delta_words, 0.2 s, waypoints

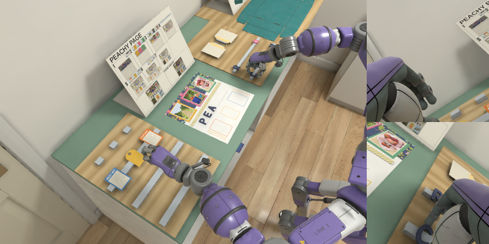R 340 919 926, 0 100 -1, -85 0 53, 18, tips 15 23 125, 15 69 126, 6 43 72, -10 40 65. L -116 843 438, -60 71 37, 60 71 -37, 20, tips 15 -30 125, 24 -65 125, 6 -65 125, -10 -40 66. Base. Camera 947, 0 82 57, 100 0 0

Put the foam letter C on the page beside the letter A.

R right 1 up 5 close 15t500504499i500494499m500500497r500500497 L open 1t500501500r500500500
